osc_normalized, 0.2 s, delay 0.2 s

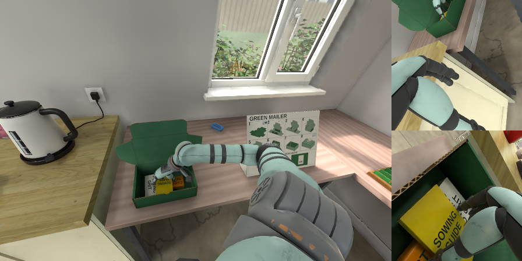R 413 -251 856, 12 -8 -99, 57 82 0, 56, tips 13 -7 104, 13 86 105, 5 37 61. L 379 290 959, 0 0 -100, -23 97 0, 75, tips 13 4 104, 18 -83 106, 4 -83 105. Base. Head -47 35. Camera 96 -64 1424, 51 -60 -62, -73 -68 6

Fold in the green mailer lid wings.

[0.000, 0.001, 0.002, 0.000, 0.000, 0.000, -0.38, 0.000, 0.000, 0.000, -0.005, -0.014, 0.007, 0.000, 0.000, 0.000, 0.000, 0.000, 0.000, 0.000, 0.000, 0.000, -0.87, 0.000, 0.000, 0.000, 0.000, 0.000, 0.000, 0.000, 0.000, 0.000, 0.000, 0.000, 0.000, 0.000, 0.000]
